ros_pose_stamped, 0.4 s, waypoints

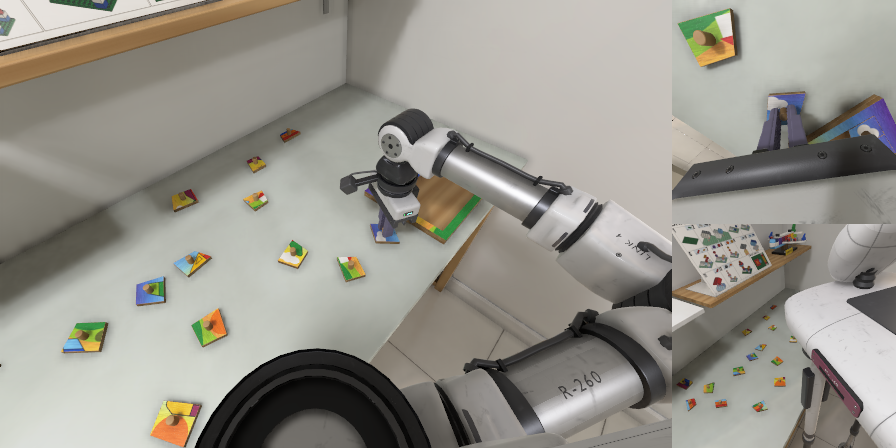R 604 -185 24, 0 0 -100, 99 16 0, 11. Base. Camera 245 -14 508, 62 -11 -77, -18 -98 0
pose: {position: {x: 0.6044, y: -0.1847, z: 0.0242}, orientation: {x: 0.648, y: 0.762, z: 0.002, w: 0.001}}
gripper: {position: 0.0108}
base: {forward: 0.0000, left: 0.0000, turn_left: 0.000}

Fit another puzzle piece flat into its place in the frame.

pose: {position: {x: 0.6076, y: -0.1867, z: 0.0438}, orientation: {x: 0.651, y: 0.759, z: 0.002, w: 0.001}}
gripper: {position: 0.0000}
base: {forward: -0.0002, left: -0.0001, turn_left: 0.000}
